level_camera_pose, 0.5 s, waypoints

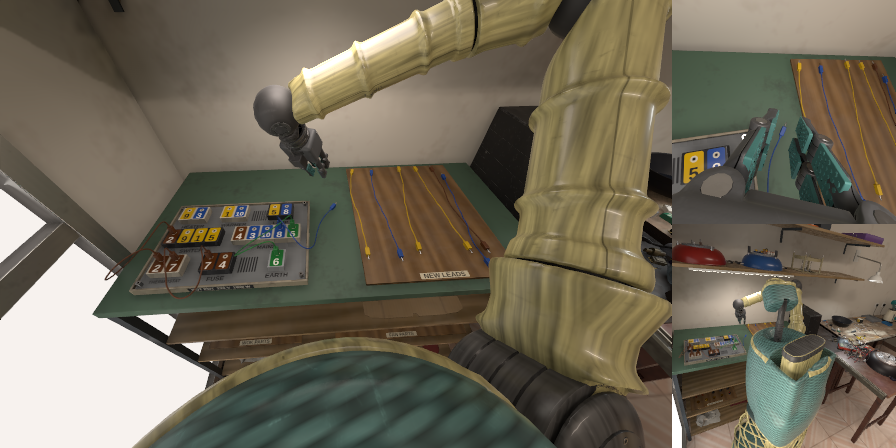R -51 347 562, 25 82 51, 93 -7 -35, 26. Base. Head -22 46. Camera 528, 0 72 69, 100 0 0
R487587391525582551593493465026 B500500500 E500500

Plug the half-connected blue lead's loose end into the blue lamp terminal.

R494609392535564569589500454026 E501500
